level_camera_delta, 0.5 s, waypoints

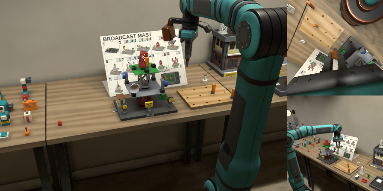R 195 475 1241, 0 100 0, -40 0 -92, 15. Camera 707, 0 48 88, 100 0 0

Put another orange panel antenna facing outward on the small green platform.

R386459471499427501492
